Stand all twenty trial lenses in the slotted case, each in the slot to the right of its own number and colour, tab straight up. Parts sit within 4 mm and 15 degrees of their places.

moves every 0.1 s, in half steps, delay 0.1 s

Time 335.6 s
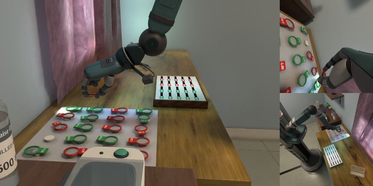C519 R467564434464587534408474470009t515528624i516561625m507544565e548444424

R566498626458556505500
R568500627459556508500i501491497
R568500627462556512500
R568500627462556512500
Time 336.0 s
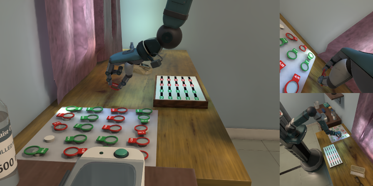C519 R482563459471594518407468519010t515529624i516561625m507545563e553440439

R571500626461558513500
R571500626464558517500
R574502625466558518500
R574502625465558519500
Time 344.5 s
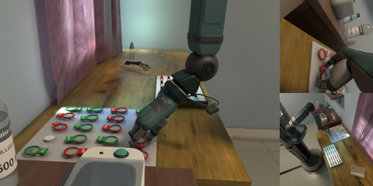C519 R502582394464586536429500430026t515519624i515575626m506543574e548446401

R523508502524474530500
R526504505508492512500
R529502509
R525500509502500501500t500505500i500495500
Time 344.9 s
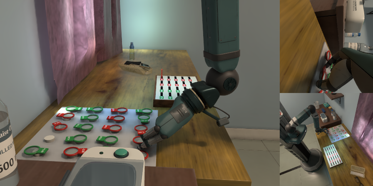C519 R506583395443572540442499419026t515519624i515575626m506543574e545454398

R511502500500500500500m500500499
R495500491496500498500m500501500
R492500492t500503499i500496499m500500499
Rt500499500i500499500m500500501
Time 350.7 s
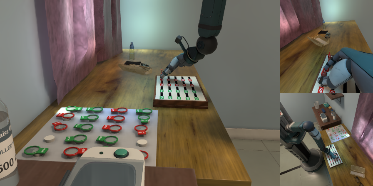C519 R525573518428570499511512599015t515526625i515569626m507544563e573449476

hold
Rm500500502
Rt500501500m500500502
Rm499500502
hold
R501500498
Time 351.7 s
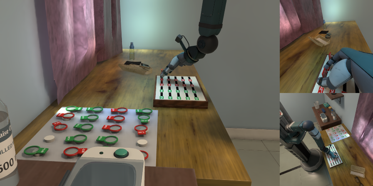C519 R525571516428570499510512599017t516525624i515570626m506543574e573447475

R500470504
R496462498t500494500i500505500
R480466471499492497500
R460474443498484495500
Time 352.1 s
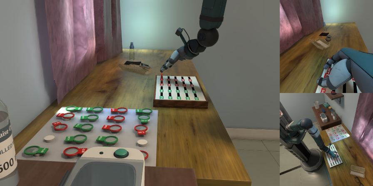C519 R524565516429570498510512599020t515523625i516572626m506543574e575442473

R444486420498478495500
R433494404498474495500
R430498397498472495500
R428498396499472493500
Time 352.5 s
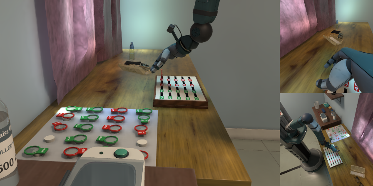C519 R512562498433573485493514599025t515519624i516575626m506543574e569437464

R428500396499470493500
R427500393499472493500
R427498393499472493500
R428498396501472494500
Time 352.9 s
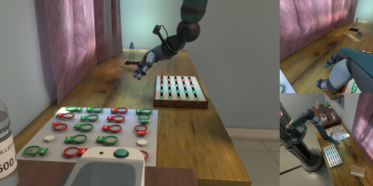C519 R497562475442576471473515595025t515519624i516575626m506543574e561436452

R429500394501472494500
R427500393501472494500
R427498393501474494500
R429498394501474494500
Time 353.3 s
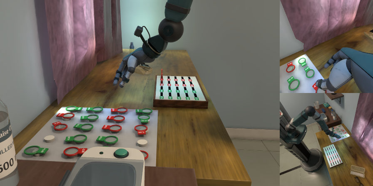C519 R481562452454579460454517587025t515519624i516575626m506543574e555437440

R431498395501476494500
R431504395501476494500
R436522403502478495500
R445542416502482496500
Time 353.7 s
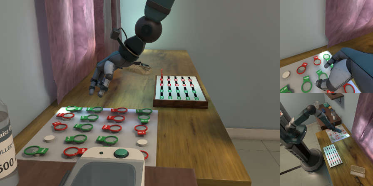C519 R466563429466582453439519577025t515519624i516575626m506543574e550440428

R467550450501490498500
R490546483
R501526498
R502508501
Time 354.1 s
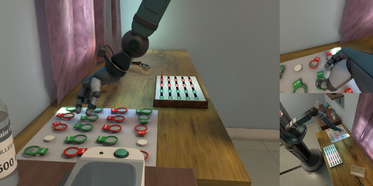C519 R461573420471582452435520573025t515519624i516575626m506543574e545451422

hold
hold
R501520503
R501538503
R500538500
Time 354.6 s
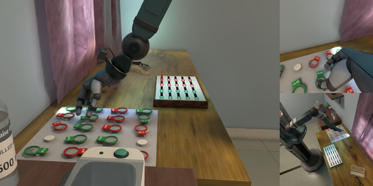C519 R461575420470582452435519573025t515519624i516575626m506543574e544453422

R499526497
R498512490497502501500
R495504482496502505500
R495504476496502520500
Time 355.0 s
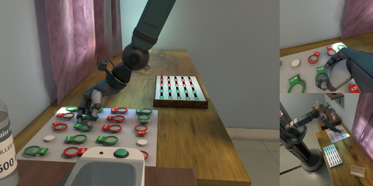C519 R460581419470582451435520573025t515519624i516575626m506543574e543459422

R499506478500498530500
R500506485515482520500
R500504489534466502500
R496498494547452484500
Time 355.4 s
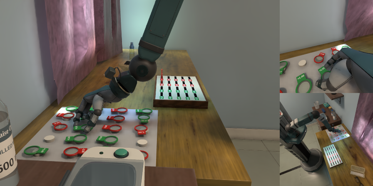C519 R459582415460578452429507570025t515519624i516575626m506543574e542462420

R494494495554442472500
R495494496555436474500
R498496495552434482500
R501498494549434489500
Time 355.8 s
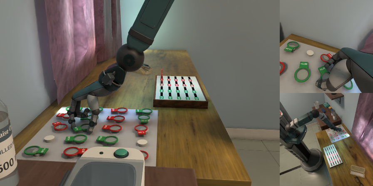C519 R460583415490597476407499536025t515519624i516575626m506543574e542460418

R503498493548434495500
R507500490545436503500
R507500490545438507500
R510500493546440514500
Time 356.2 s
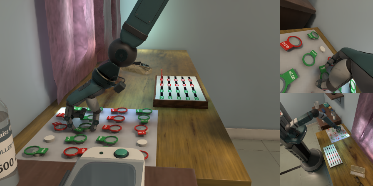C519 R461582415498599511401499487025t515519624i516575626m506543574e542459416

R511502496546442519500
R513504495548446526500
R513506495545452531500
R514506498535466529500
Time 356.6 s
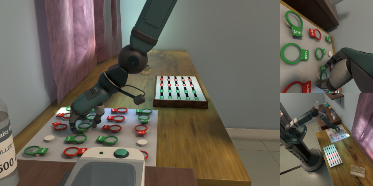C519 R462582414473588539416499445025t515519624i516575626m506543574e542458413

R513504499525478522500t500502500i500498500
R516500498514488504500t500506499i500494499
R519496497506496483500t500505500i500495500
R513490499502500461500t500505499i500496499
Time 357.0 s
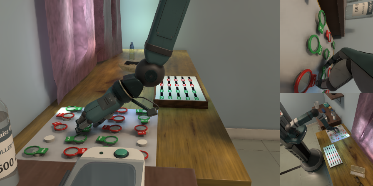C519 R464583414453574549429501430023t516521624i516573626m506543574e542460412

R507490503501500448500t500501500
R500492500501502463500t500502500i500496499
R496498494t499498500i499501500
R496500494499500497500t500502500i500498500
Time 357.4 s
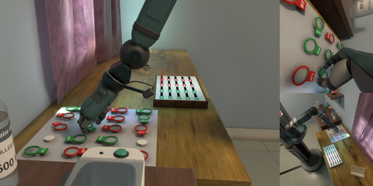C519 R467581414476583550432522430017t516525624i516569625m506543574e543455412

Rt499499500i499502500
Ri500501500
Rt500499500
R500502500499500506500
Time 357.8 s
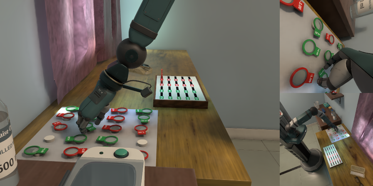C519 R466581414477584550432523430017t515524624i515570625m506543574e543455412

R504510502498502534500
R508516501496502564500t500503500i499498500
R510510502497500551500t500504500i499497500
R506502501499500522500
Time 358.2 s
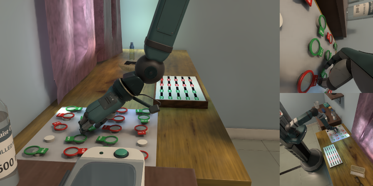C519 R467583414454575548428501430017t515525624i515570625m506543574e542458412

Rt500503500i500496500
Rt500503500i500496500
Ri500496500
Rt500503500i500496500
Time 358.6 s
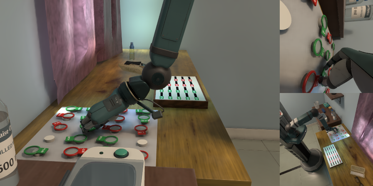C519 R467583414451572548428497430011t515529624i515566625m506543574e542460412

Rt500503500i501496500
Rt500501500i500499500
Rt500504499i501495499m500501499
Rt501508497i501491497m501500497
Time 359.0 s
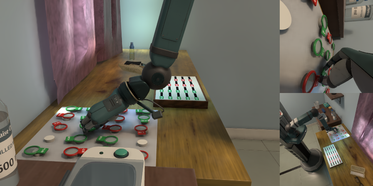C519 R467583414451572548428497430009t515530624i515565626m506543574e542460412

Rt501509497i501490497
Rt501510497i501490497m500500497
R500490500m500500497
R501476503m500500497
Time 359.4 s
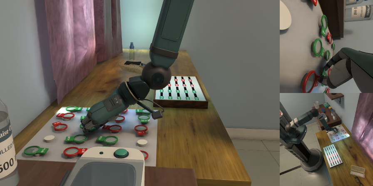C519 R467583414451572548428497430008t515531624i515563625m506543570e542460412

R509444515489510500500m500500497
R521412531475524498500
R533420548461538494500t501510498m500500497
R544450563450550493500
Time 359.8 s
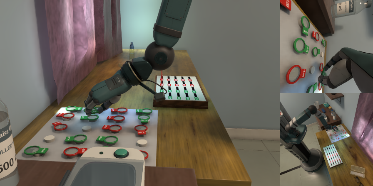C519 R470569418457579544420490441008t515531624i515563625m507544567e545449414

R545474571448556494500
R546484573447556496500m500501498
R549492572448558499500
R551496573448558499500
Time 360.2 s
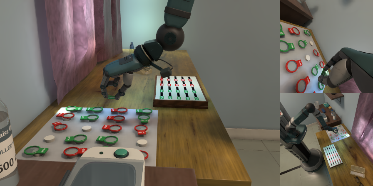C519 R481564431474594523404477485008t515531624i515563625m507544564e551438423

R549498572449560501500
R550500570450560504500
R551500571452560505500
R551500571454560506500
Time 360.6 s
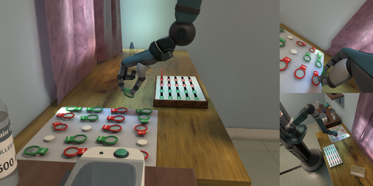C519 R492564445476597496410480538008t515531624i515563625m507544564e554435433

R553502572453562507500
R554504570454562510500
R555504568456562511500
R554502566458562512500
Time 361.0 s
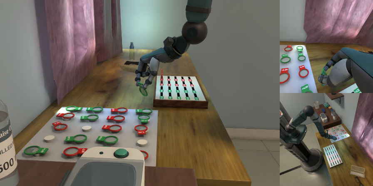C519 R503564459463590476439496579008t515531624i515563625m507544564e559433443

R554502566457564514500
R556504566459564514500
R557506565460564515500
R556508562462564516500
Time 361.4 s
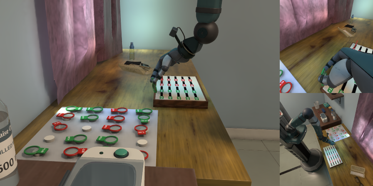C519 R514564472440575472482521596008t515531624i515563625m507544564e563433452

R542514547470550513500
R526518529483530508500
R512514516492514503500
R506506507
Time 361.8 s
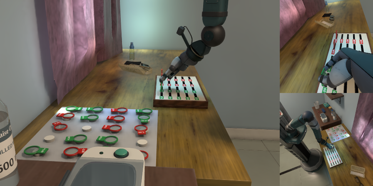C519 R521567481426565480510539591008t515531624i515563625m507544564e566436459

hold
hold
R501506503502502501500
R501512503501502503500
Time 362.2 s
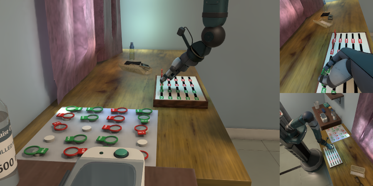C519 R522567481426565480511540591008t515531624i515563625m507544564e566436459

R500518500
R501524498
R501522498
R500514500t501508498i501493498m500500499
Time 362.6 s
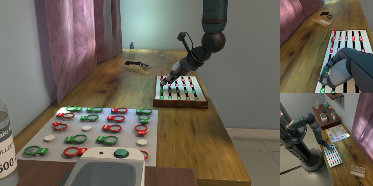C519 R522572481425564481511540591008t515531624i515563625m507544564e564441461

R499506502t500503499i500498499
Rt500499500i500501500m500500501
R502502501t500496500i500503500m500500501
Rt500495500i500504500
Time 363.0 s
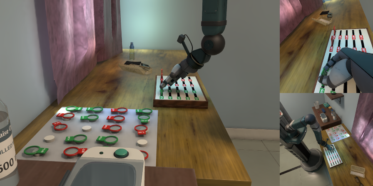C519 R522573482425564481511539591010t515530624i515565625m507544564e563442461

hold
Rt500497500m500499503
Ri500501500m500500506
Ri500501500m500500506
